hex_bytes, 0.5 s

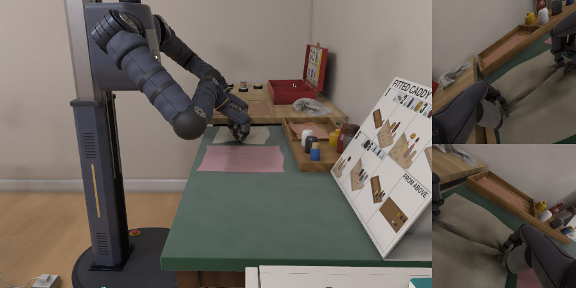R 76 388 1331, 2 99 12, 99 0 -13, 0, tips 16 40 122, 17 54 123, 7 44 68, -10 40 60, -21 40 54. L 81 386 1508, 0 99 -12, -99 1 13, 0, tips 17 -45 120, 19 -52 122, 6 -45 63, -10 -43 56, -22 -42 51. Base. Camera 1150, -1 29 96, 100 3 0

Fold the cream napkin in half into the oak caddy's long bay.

8007FE804800800800FFF7F47BD82D7F08478358028107D38038157D27F88167E47FF813809800800800FFF7EC88584E7ED78B856800800800800800800800800800800800800
